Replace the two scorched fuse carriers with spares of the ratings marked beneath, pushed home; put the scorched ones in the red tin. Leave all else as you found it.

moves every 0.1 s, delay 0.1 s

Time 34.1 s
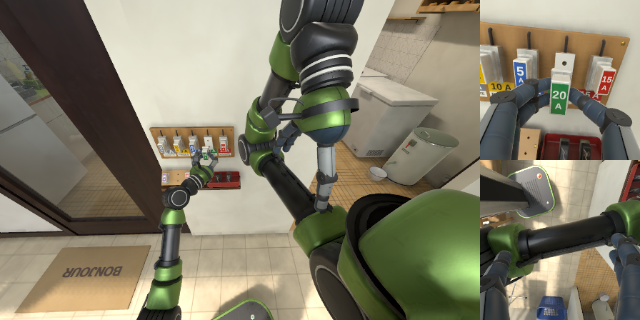C541 R529557304498600501476499597126t500425646i512574647m488574647e514581351 L464615387494501600600500506016t500516644i512484646m488484646e448657255

Lm500523489
hold
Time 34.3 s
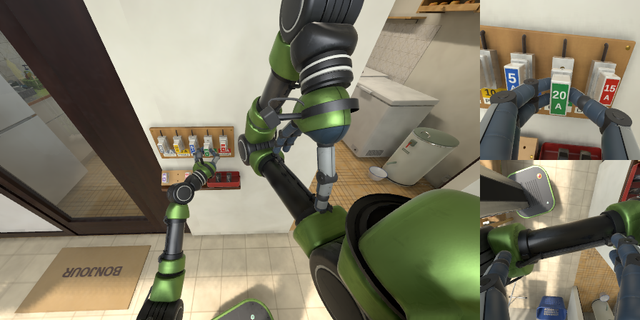C541 R529557304498600501476499597126t500425646i512574647m488574647e514581350 L464615390492500600600500508016t500516644i512484646m488484646e448656257

hold
hold
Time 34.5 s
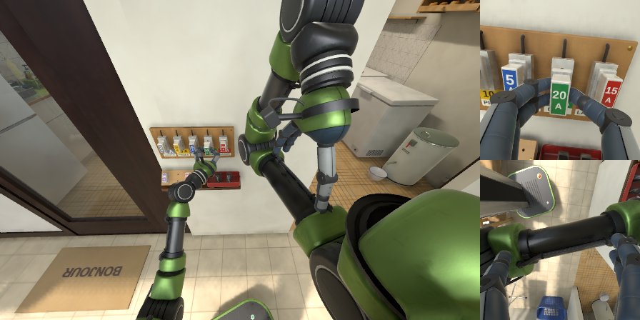C541 R529557304498600501476499597126t500425646i512574647m488574647e514581351 L464615390492500600600500508016t500516644i512484646m488484646e448656257

L499501502500500501500
L499500506499499502500
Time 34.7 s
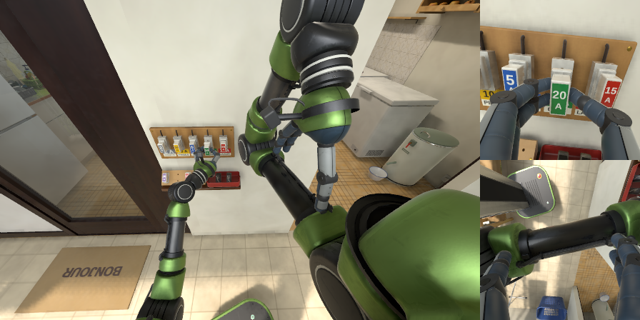C541 R529557304498600501476499597126t500425646i512574647m488574647e514581351 L464615391493500600600500507016t500516644i512484646m488484646e448656257

L500500509
L500500509
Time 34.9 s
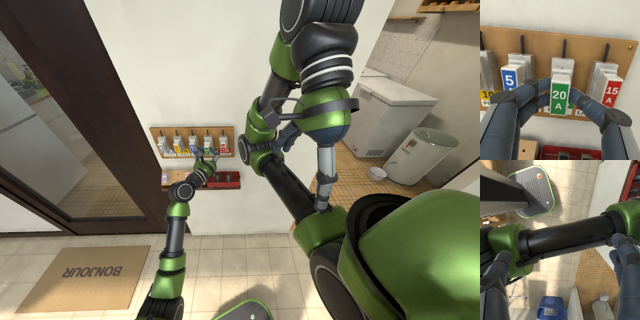C541 R529557304498600501476499597126t500425646i512574647m488574647e514581351 L464615391492500600600501508016t500516644i512484646m488484646e448656258

L500500509
L499500510
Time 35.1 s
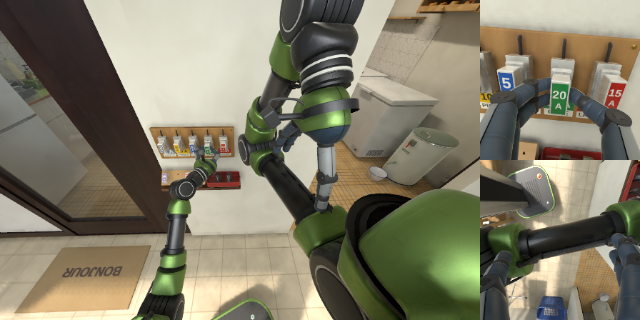C541 R529557304498600501476499597126t500425646i512574647m488574647e514581351 L464615394492501600600502508016t500516644i512484646m488484646e448655260

L499500510
L499501511
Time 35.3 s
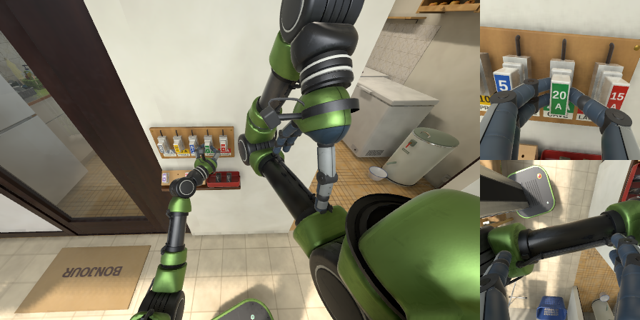C541 R529557304498600501476499597126t500425646i512574647m488574647e514581351 L464615395492501600600502508016t500516644i512484646m488484646e448654262

L499500509
L499501509
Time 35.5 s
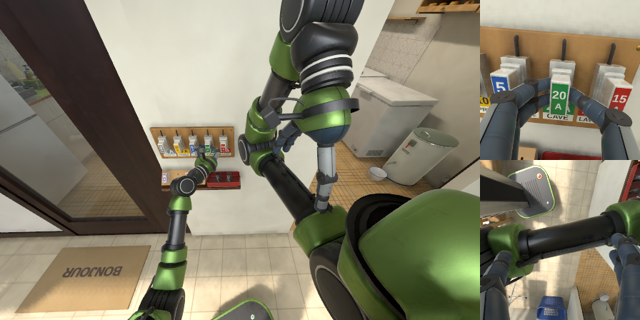C541 R529557304498600501476498597126t500425646i512574647m488574647e514581351 L464615397492501600600502508015t500516644i512483646m488484646e448654262

Lt500475488i500523489
hold
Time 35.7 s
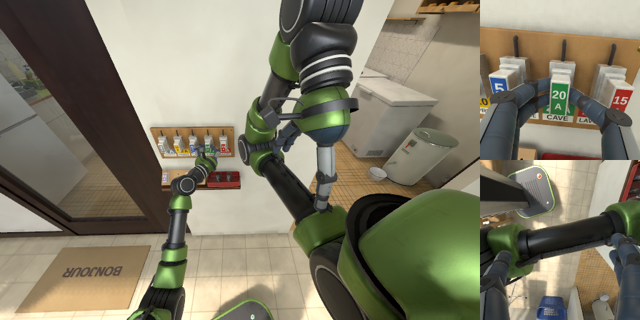C541 R529557304498600501476498597126t500425646i512574647m488574647e514581352 L464615398492501600600501508015t500516644i512483646m488484646e448653264

L499501500
L499501496
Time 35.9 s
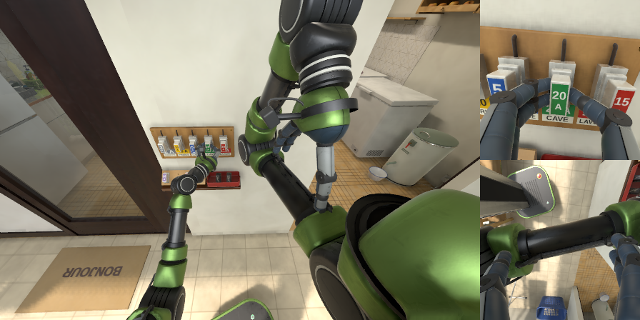C541 R529557304498600501476499597126t500425646i512574647m488574647e514581351 L464615398492501600600501508015t500516644i512484646m488484646e448653264

L500501496
hold
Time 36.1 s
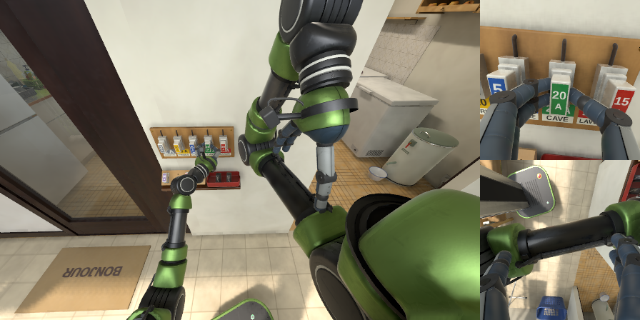C541 R529557304498600501476499597126t500425646i512574647m488574647e514581351 L464615397492501600600501508015t500516644i512484646m488484646e448653263

hold
hold
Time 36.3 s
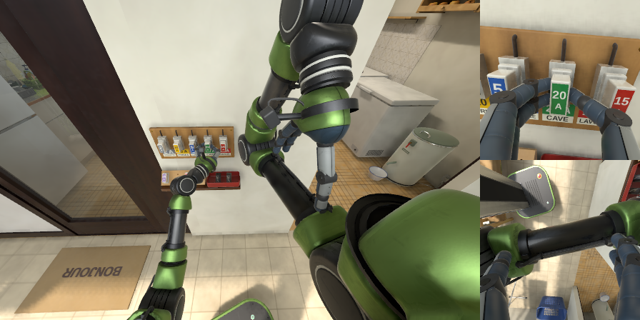C541 R529557304498600501476499597126t500425646i512574647m488574647e514581350 L464615396492501600600501508016t500516644i512484646m488484646e448653262

Lt500487495i500512496m500512496
Lt500499500i500501500m500501500
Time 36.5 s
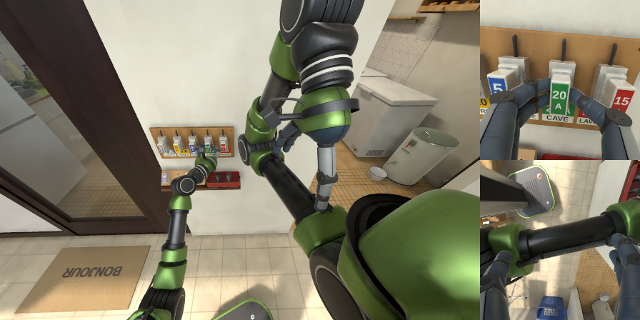C541 R529557304498600501476499597126t500425646i512574647m488574647e514581351 L464615397492501600600501508016t500517644i512483646m488484646e448653262

Lt500501500i500499500m500499500
Lt500502500i500498500m500498500
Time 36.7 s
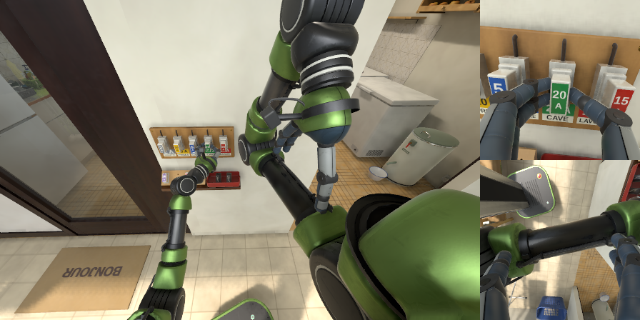C541 R529557304498600501476499597126t500425646i512574647m488574647e514581351 L464615396492501600600502508019t500518645i512482647m488482647e448654262

Lt500503499i500497499m500497499
L499500498t500508500i500492500m500491500
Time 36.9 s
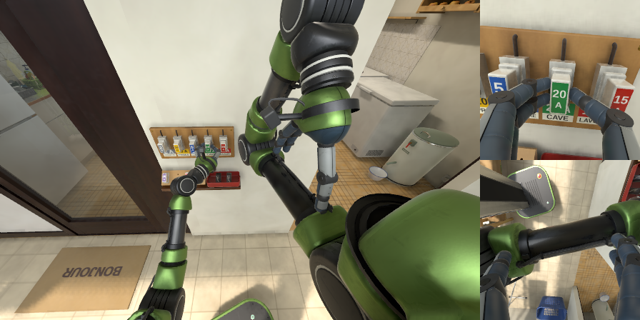C541 R529557304498600501476499597126t500425646i512574647m488574647e514581351 L464615396492501600600502508021t500519645i512481647m488481647e448654262

Lt500518501i500484500m500483500
Lt500517501i500483500m500483500
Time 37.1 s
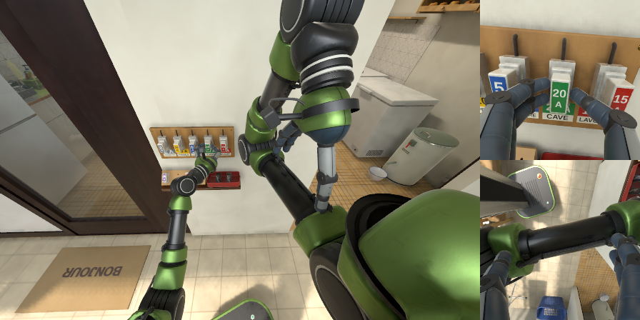C541 R529557304498600501476499597126t500425646i512574647m488574647e514581351 L464615396492501600600502508029t500523644i512477646m488477646e448654262

hold
Lt500506500
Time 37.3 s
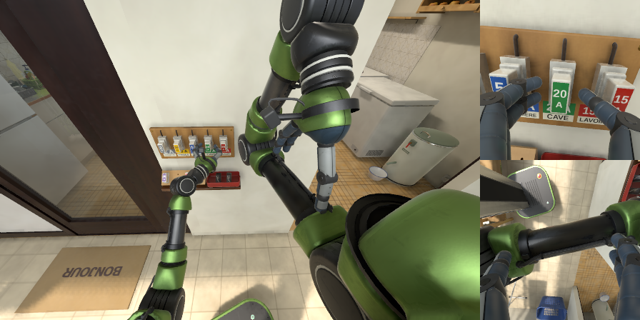C541 R529557304498600501476499597126t500425646i512574647m488574647e514581351 L464615396492501600600502508055t500537645i512464646m488464647e448654262

hold
hold
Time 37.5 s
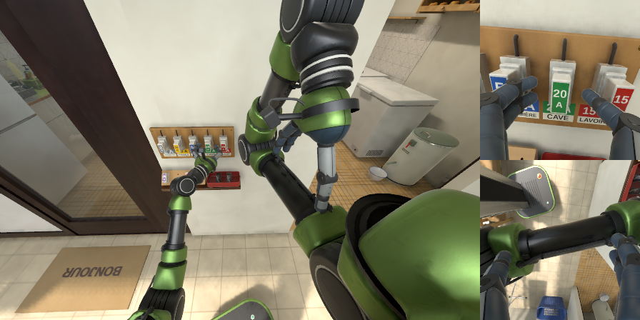C541 R529557304498600501476499597126t500425646i512574647m488574647e514581351 L464615396492501600600502508059t500539645i512462646m488463646e448654262

L500500494500501500500
L500500485501502500500
L500502473501503499500
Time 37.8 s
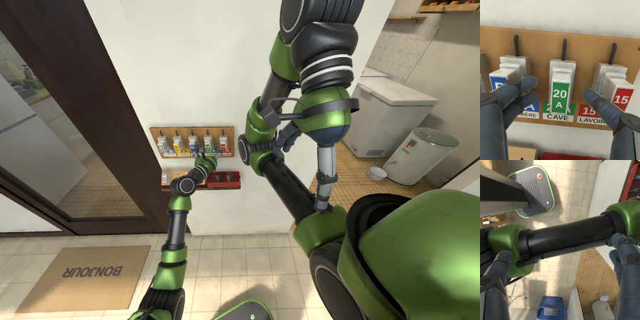C541 R529557304498600501476499597126t500425646i512574647m488574647e514581351 L464615395492501600600502508060t500539645i512462646m488462646e448654261

L499503462501504499500
L499507454500504499500
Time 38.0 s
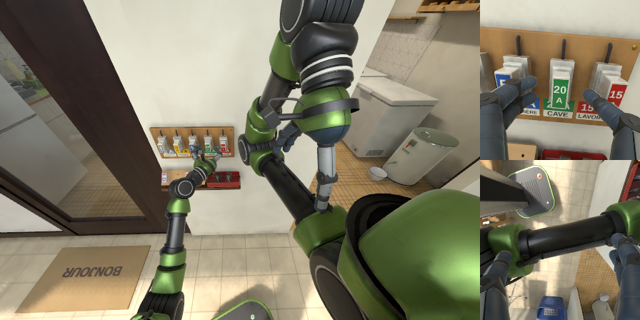C541 R529557304498600501476499597126t500425646i512574647m488574647e514581351 L464615391494500600600501506060t500539645i512462646m488462646e448656256

L500512449
L500516447
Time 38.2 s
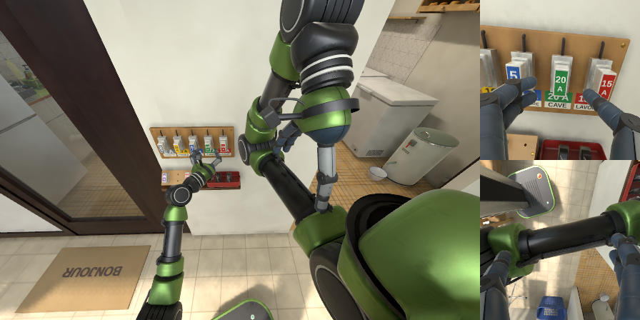C541 R529557304498600501476499597126t500425646i512574647m488574647e514581351 L464616383497500600600501503060t500539645i512462646m488462646e447659249

L501519447
L501517452
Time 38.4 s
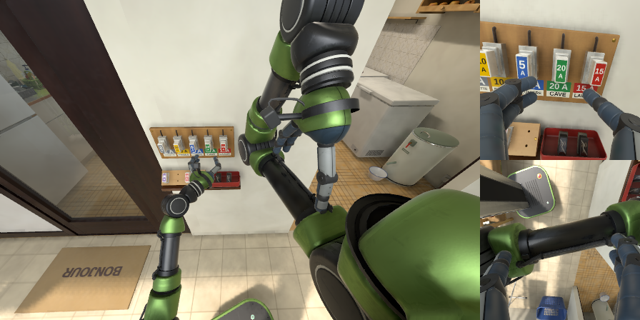C541 R529557304498600501476499597126t500425646i512574647m488574647e514581351 L464619374497501600600501503060t500539645i512462646m488462646e447662240

L501515461
L500509473
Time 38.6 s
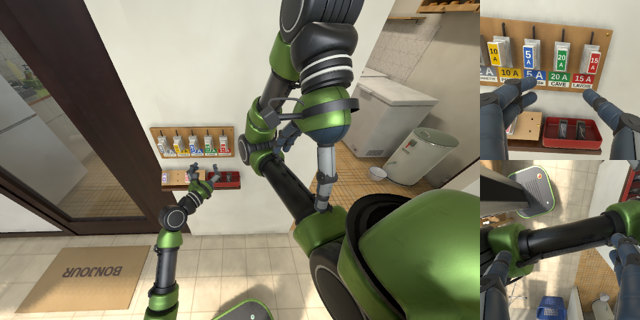C541 R529557304498600501476499597126t500425646i512574647m488574647e514581351 L464621368497501600600500503060t500539645i512462646m488462646e447663236

L500505486
hold
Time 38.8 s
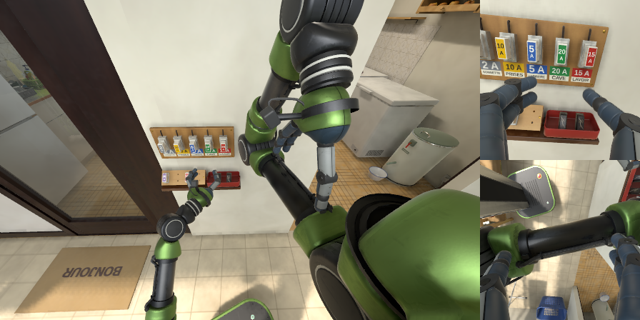C541 R529557304498600501476499597126t500425646i512574647m488574647e514581351 L465624362497501600600500503060t500539645i512462646m488462646e447664229

hold
L500501499
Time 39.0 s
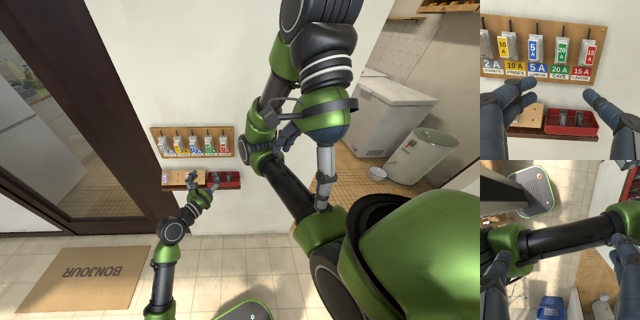C541 R529557304498600501476499597126t500425646i512574647m488574647e514581351 L465624361497500600600500503060t500539645i512462646m488462646e447665228

hold
hold
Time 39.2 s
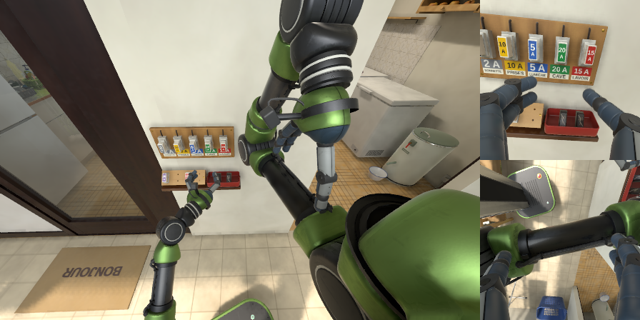C541 R529557304498600501476499597126t500425646i512574647m488574647e514581351 L465624361497500600600500503060t500539645i512462646m488462646e447664228

hold
hold
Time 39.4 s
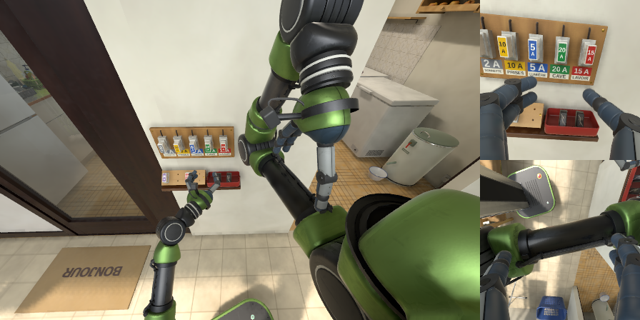C541 R529557304498600501476499597126t500425646i512574647m488574647e514581351 L465624361497500600600500503060t500539645i512462646m488462646e447664228

hold
hold
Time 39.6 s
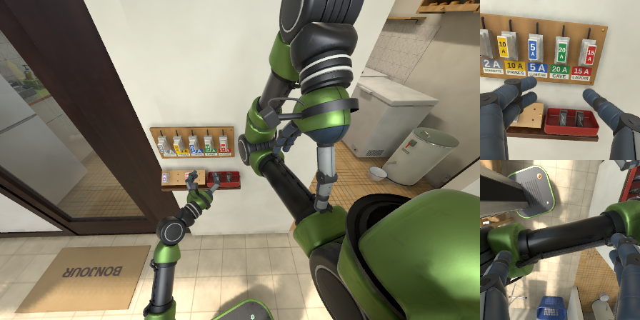C541 R529557304498600501476499597126t500425646i512574647m488574647e514581351 L465624361497500600600500503060t500539645i512462646m488462646e447664228

hold
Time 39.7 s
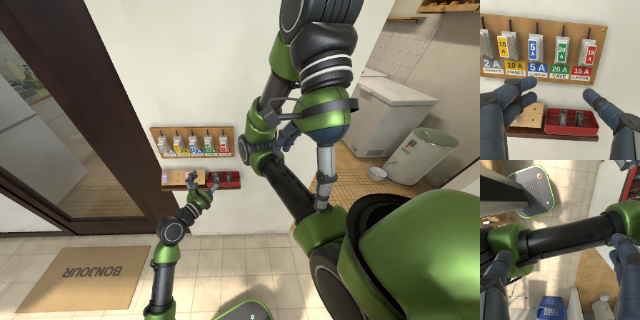C541 R529557304498600501476499597126t500425646i512574647m488574647e514581351 L465624361497500600600500503060t500539645i512462646m488462646e447664228

hold
hold
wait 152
done
